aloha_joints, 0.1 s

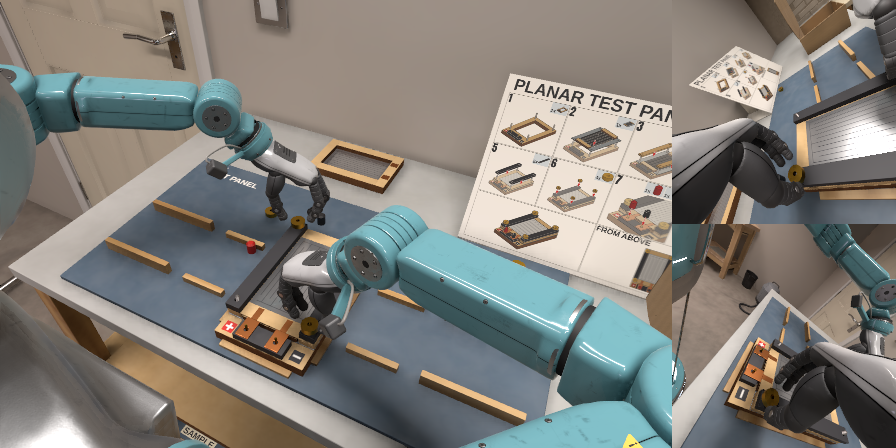R joints 103 51 -100 126 88 -45 -1, 402 -95 82, 0 0 -100, 25 97 0, 32, tips 15 23 124, 24 70 126, 6 70 125. L joints 100 26 -97 82 94 -47 -4, 580 35 83, 0 0 -100, -52 86 0, 33, tips 15 -23 125, 24 -70 125, 7 -71 125. Torso joints 268. Base. Camera 64 -313 614, 66 35 -67, 47 -88 0
[1.747, 0.453, -1.690, 1.436, 1.642, -0.815, -0.066, 0.34, 0.015, -0.023, 0.125, 0.024, -0.070, 0.125, 0.007, -0.071, 0.125, 1.795, 0.896, -1.752, 2.194, 1.543, -0.793, -0.023, 0.33, 0.015, 0.023, 0.124, 0.024, 0.070, 0.126, 0.006, 0.070, 0.125, 0.268, 0.000, 0.000, 0.000]

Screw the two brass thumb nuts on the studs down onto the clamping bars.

[1.733, 0.445, -1.707, 1.423, 1.645, -0.797, -0.097, 0.34, 0.015, -0.023, 0.125, 0.024, -0.071, 0.125, 0.007, -0.071, 0.125, 1.770, 0.892, -1.761, 2.180, 1.543, -0.782, -0.065, 0.34, 0.015, 0.022, 0.124, 0.024, 0.069, 0.125, 0.006, 0.071, 0.126, 0.267, 0.000, 0.000, 0.000]
